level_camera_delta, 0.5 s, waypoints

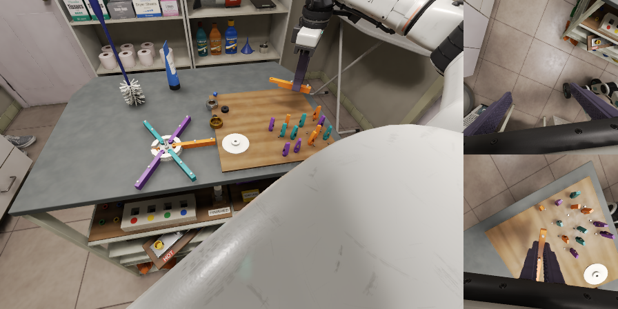R 201 350 567, 0 100 1, -43 1 -90, 11. L -572 247 -166, 0 100 0, 74 0 67, 128. Base. Head -42 50. Camera 469, 0 77 64, 100 0 0

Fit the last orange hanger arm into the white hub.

R385512458500566501489 L500500500 B500500500 E501500
